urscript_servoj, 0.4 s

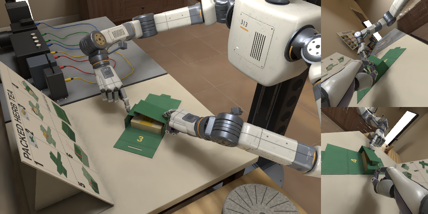R joints 72 32 -63 70 107 -78 -60, 613 -116 836, 0 11 -99, -4 99 11, 0, tips 33 78 94, 28 110 121, 5 40 64, -10 37 59, -22 38 55. L joints 43 52 -44 110 98 -50 -36, 509 106 833, 14 -40 -91, -28 86 -42, 0, tips 33 -79 95, 29 -111 121, 6 -40 64, -10 -38 59, -22 -37 54. Torso joints 549. Base. Camera 875 646 1462, -39 -67 -63, -87 50 1
servoj([1.2618, 0.5649, -1.1018, 1.2200, 1.8662, -1.3633, -1.0543]) # right
rq_move(255) # right
set_thumb([0.033, 0.078, 0.094]) # right
set_index([0.028, 0.110, 0.121]) # right
set_middle([0.005, 0.040, 0.064]) # right
set_ring([-0.010, 0.037, 0.059]) # right
set_little([-0.022, 0.038, 0.055]) # right
servoj([0.7424, 0.9008, -0.7651, 1.9278, 1.7077, -0.8661, -0.6291]) # left
rq_move(255) # left
set_thumb([0.033, -0.079, 0.095]) # left
set_index([0.029, -0.111, 0.121]) # left
set_middle([0.006, -0.040, 0.064]) # left
set_ring([-0.010, -0.038, 0.059]) # left
set_little([-0.022, -0.037, 0.054]) # left
set_torso([0.549])
set_base([0.000, 0.000, 0.0000])

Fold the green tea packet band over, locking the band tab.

set_thumb([0.033, 0.078, 0.095]) # right
set_index([0.029, 0.110, 0.121]) # right
set_ring([-0.010, 0.037, 0.058]) # right
servoj([0.7440, 0.8942, -0.7700, 1.9233, 1.7000, -0.8658, -0.6265]) # left
set_index([0.029, -0.109, 0.122]) # left
set_little([-0.022, -0.038, 0.054]) # left
